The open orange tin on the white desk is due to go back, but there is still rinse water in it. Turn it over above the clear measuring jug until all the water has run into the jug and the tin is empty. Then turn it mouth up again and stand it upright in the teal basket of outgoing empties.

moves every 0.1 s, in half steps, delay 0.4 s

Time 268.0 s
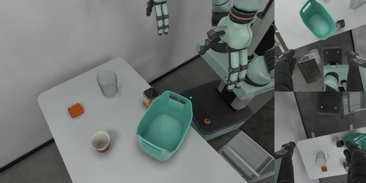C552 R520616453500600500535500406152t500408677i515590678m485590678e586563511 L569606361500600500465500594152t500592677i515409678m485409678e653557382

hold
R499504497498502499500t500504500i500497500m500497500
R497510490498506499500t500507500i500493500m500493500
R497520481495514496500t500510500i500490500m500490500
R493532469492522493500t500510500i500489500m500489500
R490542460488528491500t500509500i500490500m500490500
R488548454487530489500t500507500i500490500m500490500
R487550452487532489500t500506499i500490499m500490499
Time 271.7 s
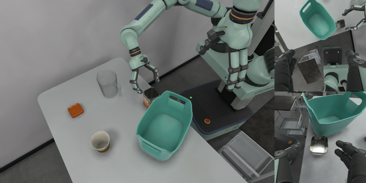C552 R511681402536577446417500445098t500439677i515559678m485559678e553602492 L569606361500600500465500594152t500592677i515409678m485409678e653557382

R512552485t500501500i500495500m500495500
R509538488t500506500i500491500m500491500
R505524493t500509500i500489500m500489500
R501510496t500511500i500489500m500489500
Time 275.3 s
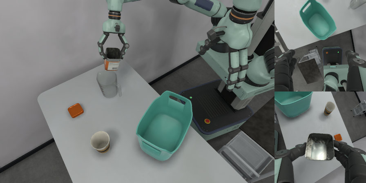C552 R461649428482589457405472483067t500453676i515543678m485543678e554600493 L569606361500600500465500594152t500592677i515409678m485409678e653557382

R455542517519524518500
R466536510516518515500
R478528506513512511500
R488520502510508508500
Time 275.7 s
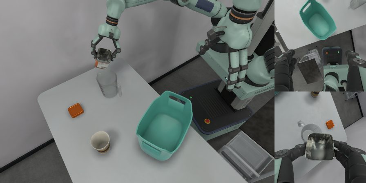C552 R448656435462589475409460496067t500453676i515543678m485543678e555602488 L569606361500600500465500594152t500592677i515409678m485409678e653557382

R496510500505506504500
R497502501
R499498502502500501500
hold
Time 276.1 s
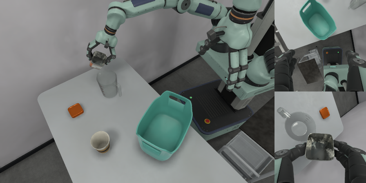C552 R441663437452587489412452502067t500453676i515543678m485543678e555606482 L569606361500600500465500594152t500592677i515409678m485409678e653557382

hold
R501498498505500504500
R501498496510500506500
R506500491517498511500
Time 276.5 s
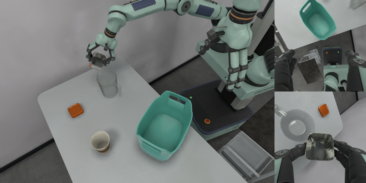C552 R440664437451587492413451503067t500453676i515543678m485543678e555607482 L569606361500600500465500594152t500592677i515409678m485409678e653557382

R507502488524496516500
R509504488529496520500
R509502488530496523500
R507502488527496519500
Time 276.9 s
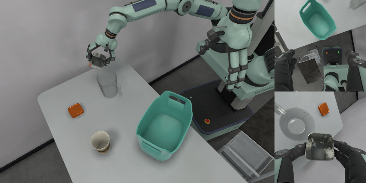C552 R440665437448585496414448500067t500453676i515543678m485543678e557606479 L569606361500600500465500594152t500592677i515409678m485409678e653557382

R506502490523496518500
R506504491522498515500
R506500491520498514500
R506500491518498514500
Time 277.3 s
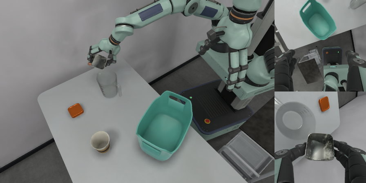C552 R441665435436576511424437485067t500453676i515543678m485543678e564603470 L569606361500600500465500594152t500592677i515409678m485409678e653557382

R505500493516498513500
R505500493515498512500
R505500493513498510500
R505500493513498510500
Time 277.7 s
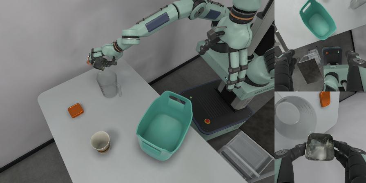C552 R442666433428566519431433474067t500453676i515543678m485543678e569604462 L569606361500600500465500594152t500592677i515409678m485409678e653557382

R504498495515498512500
R506500496515500512500
R504498495515500512500
R505500493513498510500
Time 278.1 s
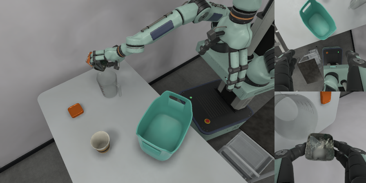C552 R443666432423560524436431467067t500453676i515543678m485543678e572606457 L569606361500600500465500594152t500592677i515409678m485409678e653557382

R504498495513498510500
R505498493513498511500
R505498493515498512500
R505498493515498512500
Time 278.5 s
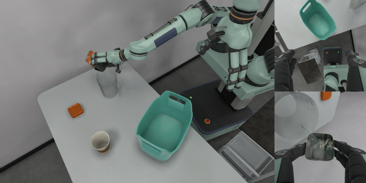C552 R443666431419551529442429460067t500453676i515543678m485543678e576609451 L569606361500600500465500594152t500592677i515409678m485409678e653557382

R507498494515498512500
R507500494513498511500
R505498493513498511500
R504500495515500512500
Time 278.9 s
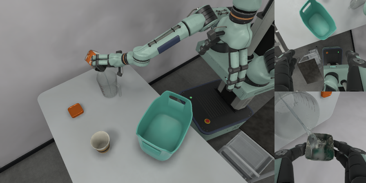C552 R444666430415542531448429452067t500453676i515543678m485543678e580613446 L569606361500600500465500594152t500592677i515409678m485409678e653557382

R505498493515498512500
R507498492515498512500
R507498492516498513500
R507500492518498516500
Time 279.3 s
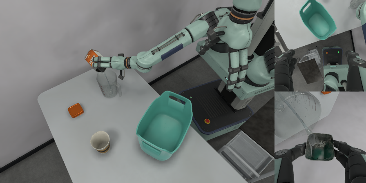C552 R445665428411530534455431444067t500453676i515543678m485543678e584618441 L569606361500600500465500594152t500592677i515409678m485409678e653557382

R508500490521498519500
R511498489524496522500
R513494488526496525500
R515484484528496526500
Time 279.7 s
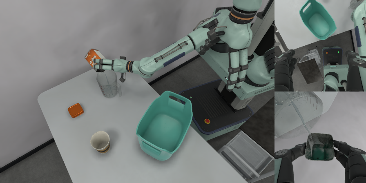C552 R446665427408520535461433437067t500453676i515543678m485543678e587625437 L569606361500600500465500594152t500592677i515409678m485409678e653557382

R518474481529496529500
R519464479531496530500
R521460480529496529500
R519460484529496529500
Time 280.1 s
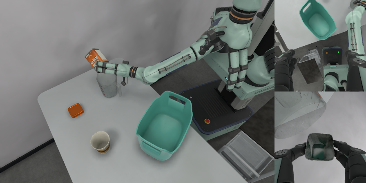C552 R449663424406496534475441423067t500453676i515543678m485543678e593638431 L569606361500600500465500594152t500592677i515409678m485409678e653557382

R518462486528496528500
R516468487524496527500
R513472488521496523500
R509482493515496517500e497524503
